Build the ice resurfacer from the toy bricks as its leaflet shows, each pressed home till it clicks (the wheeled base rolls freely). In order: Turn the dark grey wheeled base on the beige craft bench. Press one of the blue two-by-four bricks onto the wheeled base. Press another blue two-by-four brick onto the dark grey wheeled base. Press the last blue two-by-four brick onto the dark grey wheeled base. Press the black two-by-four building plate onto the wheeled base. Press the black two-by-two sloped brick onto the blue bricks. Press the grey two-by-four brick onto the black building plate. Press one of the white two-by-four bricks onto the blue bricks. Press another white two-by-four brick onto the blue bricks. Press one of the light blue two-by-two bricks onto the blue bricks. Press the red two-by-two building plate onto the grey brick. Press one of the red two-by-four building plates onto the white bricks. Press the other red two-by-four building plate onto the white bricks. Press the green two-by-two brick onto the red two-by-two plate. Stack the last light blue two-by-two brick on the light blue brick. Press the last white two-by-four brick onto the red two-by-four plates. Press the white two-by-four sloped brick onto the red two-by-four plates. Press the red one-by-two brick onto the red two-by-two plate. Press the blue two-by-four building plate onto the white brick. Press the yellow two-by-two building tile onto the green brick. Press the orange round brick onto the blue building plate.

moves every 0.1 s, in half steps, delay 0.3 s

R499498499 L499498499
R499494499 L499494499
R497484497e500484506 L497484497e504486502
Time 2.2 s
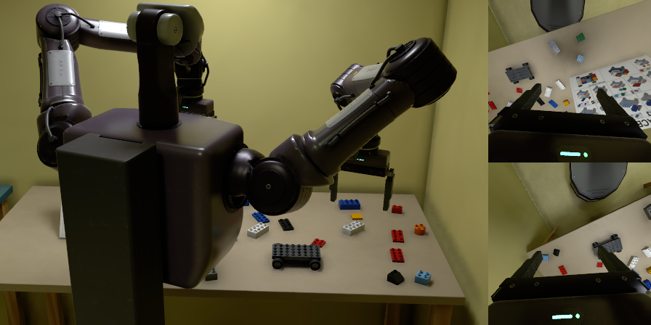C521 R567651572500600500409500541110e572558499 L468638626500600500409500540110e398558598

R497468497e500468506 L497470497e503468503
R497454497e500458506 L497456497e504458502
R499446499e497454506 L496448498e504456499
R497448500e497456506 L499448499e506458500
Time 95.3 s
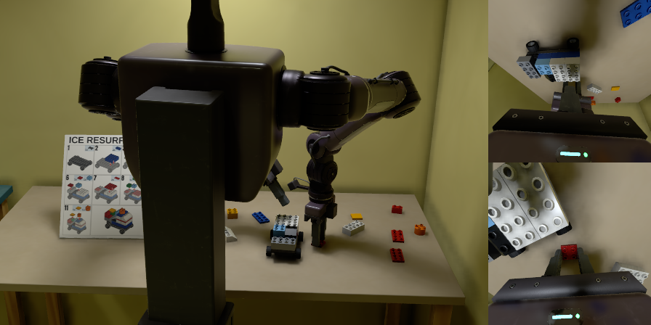C521 R554712639500600500549500587030e587593594 L531685644554582481532500595000e425608633

hold
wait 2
R499470499 L500512497
R496440496 L501524499
R487422485500498500500 L500526497
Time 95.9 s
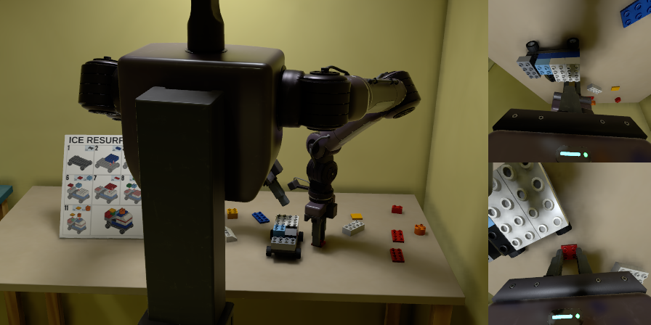C521 R554712639500600500549500587025e587593594 L531685644554582481532500595000e425608633

R472420472500492500500 L500524497500500500500
R457438456500482500500 L497520497
R444462445499470499500 L497514497
R433482436499466499500 L497514500
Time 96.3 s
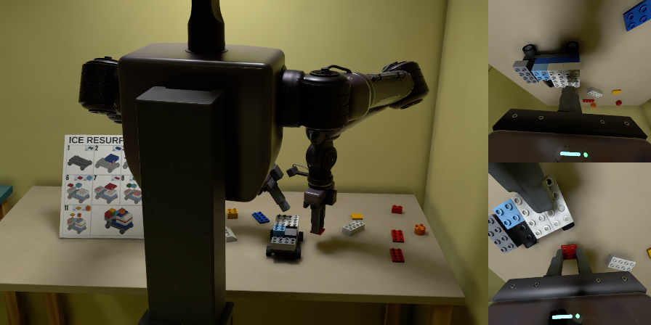C521 R553702638500600500549500587025e591587592 L532690644554582481533500595000e426610633

R429494432500466500500 L497512500
R439502439500472500500e479502519 L499506499
R457504456500482500500e481502518
R477502478500490500500
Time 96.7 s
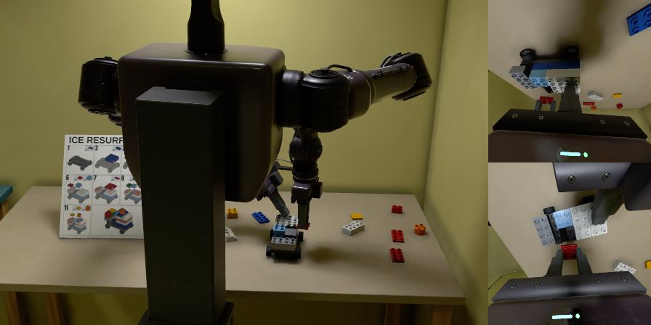C521 R539692625500600500528499596025e592582591 L532694644554582481532500595000e427612632

hold
R500500500
hold
hold
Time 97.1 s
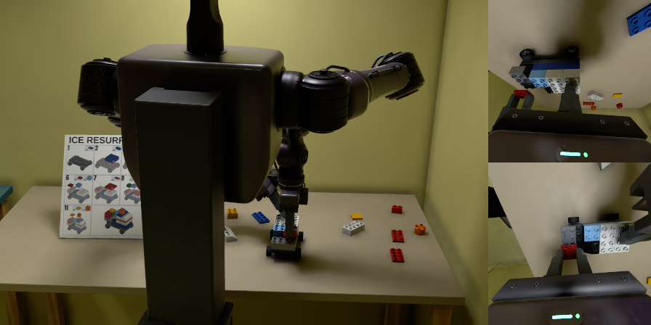C521 R531693617501600501515499599025e588582594 L532694644555582481532500595000e428613632

hold
hold
hold
R500500497
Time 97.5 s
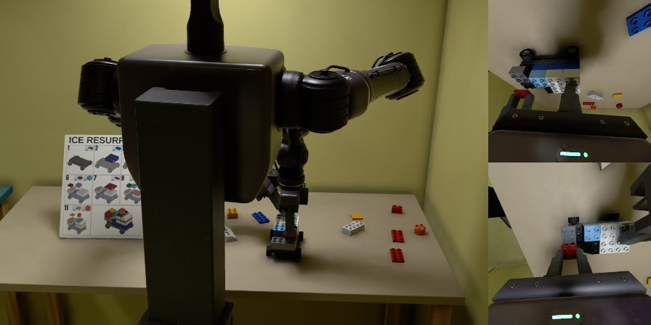C521 R532693617500600501515499599025e588582594 L532694644555582481532500595000e427613632

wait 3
R500508500
R497518500
R497518500
R499510499
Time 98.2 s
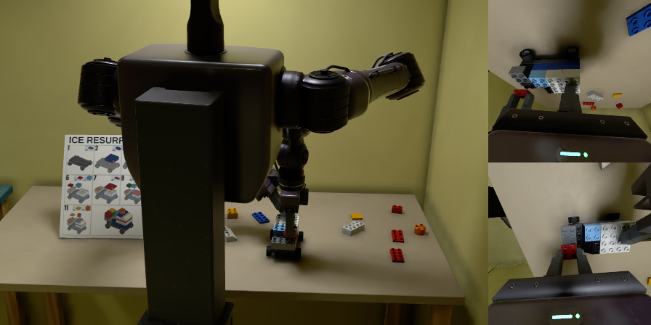C521 R532693617500600501515499599025e589582594 L532694644555582481532500595000e427613632

R501504499
R501502499
R503502497
R503502497
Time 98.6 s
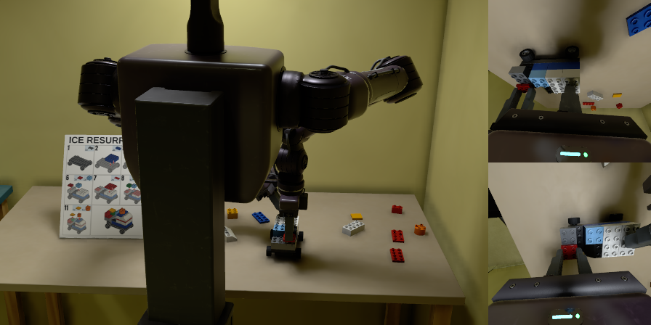C521 R531697617500600500515500599025e588584594 L532694644555582481532500595000e427613632

R501506499
R500512497
R500516497
R500518497
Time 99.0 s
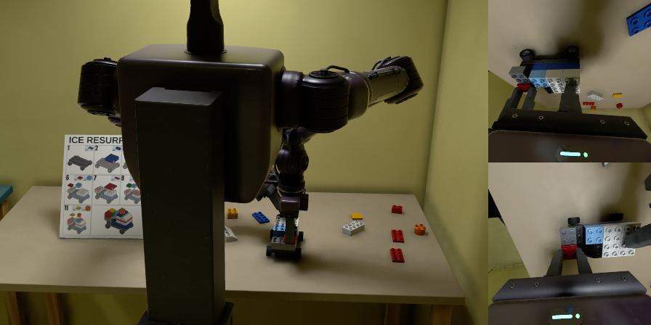C521 R532697617500600501515499599025e588585594 L532694644555582481532500595000e428613632

hold
hold
R499508499
R500502497
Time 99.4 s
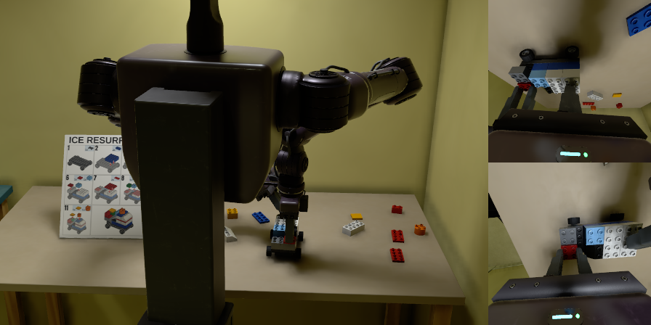C521 R532698617500600501515499599025e588585594 L532694644555582482532500595000e428613632

R500500497
hold
hold
hold
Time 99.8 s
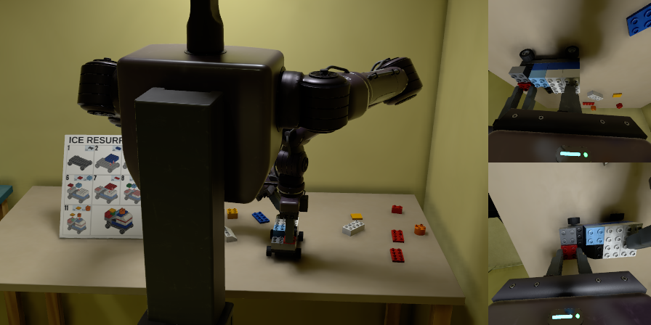C521 R532698617500600501515499599025e588585594 L532694644555582481532500595000e428613632

hold
hold
hold
R499498499499500501510
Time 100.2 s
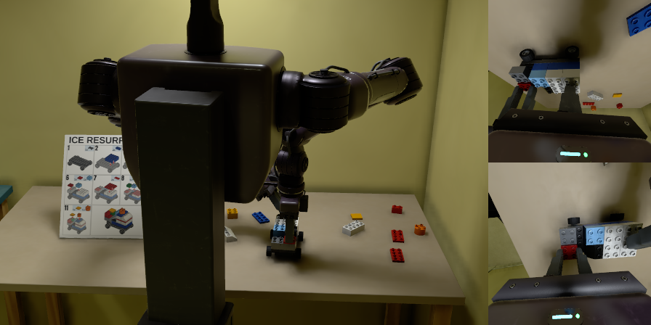C521 R532698617500600501515499599025e588585594 L532694644555582481532500595000e427613632

hold
hold
hold
R500498500
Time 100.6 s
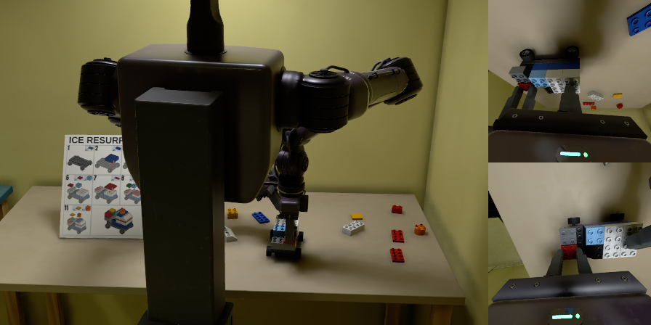C521 R532698617500600500515500599025e588585594 L532694644555582481533500595000e428613632

R500494500500502500495
R504472499 L499500496
R514456498500506500500 L496492496500498503529
R552474501500532500500 L486478491501496504500
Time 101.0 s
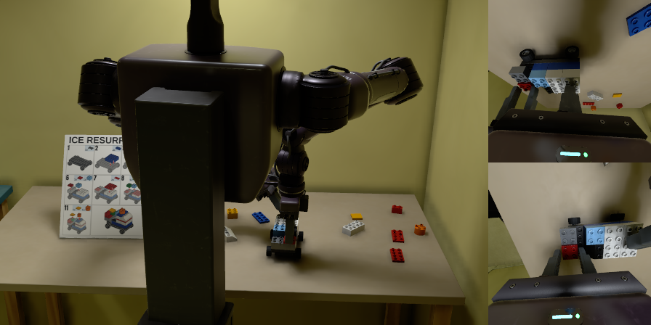C521 R532698617500600500515500599035e588585594 L532694644555582481532500595000e427613632

R593502504500558500500 L470470482503494506500
R613516505500568500500 L439486469504490510500
R619518505501572499500e547504436 L414506457504484516500e430494491
R619520505501572499500 L400516450503482519500e430496486
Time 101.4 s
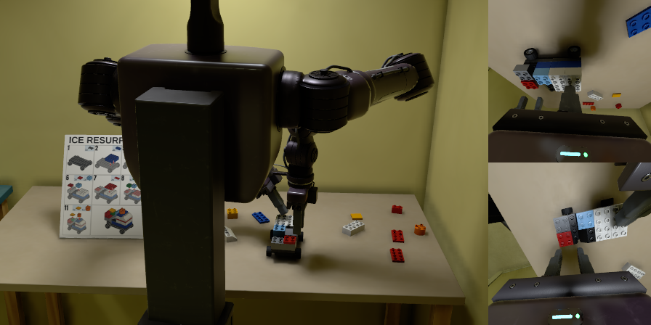C521 R537692618500600500526500596030e593582590 L531692643553583482531500595000e426612632

R617520507500570500500e533522438 L399518449505482520500e433496483
R619520505499570499500e527528443 L399518449503482521500
R622520505499572499500e516518461 L400516450502480520500
R617518507501570499500e510510475 L400518450502480520500
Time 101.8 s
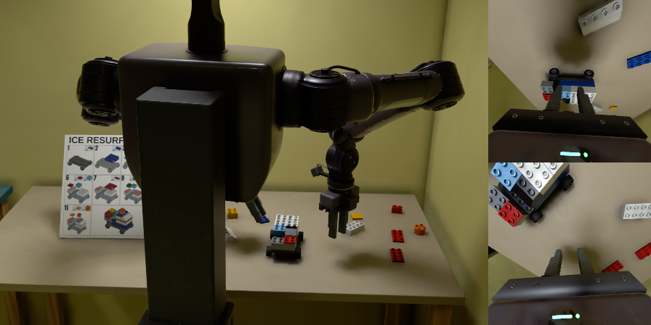C521 R567697619500600500577500564030e604583574 L511692634544589491519500598029e411610630

R612518506501568499500e505510485 L399518449500482521500
R590514504501556499500 L399516449499482520500
R565508503501540499500 L399516446499482520500
R531504501500520500500 L399516446499482520500
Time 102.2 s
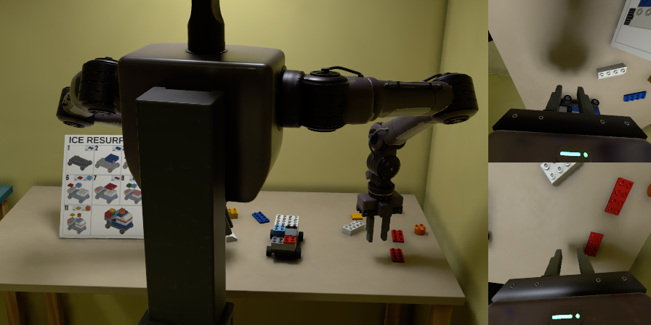C521 R594701621500600500599500514030e609587564 L489696623530595499503500600029e397610625

R507500499 L398516447498482521500
L398516447496482520500
L403516448496482520500
R497498500 L418512455496484517500e473490479
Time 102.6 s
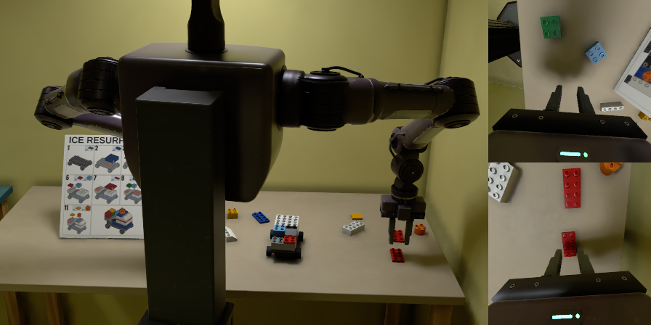C521 R606703621499600500599501489030e609589562 L467700611515599502489500599029e386608619

L439510466498488513500e481490485
L468504483
L489502494
L497500500499500501500
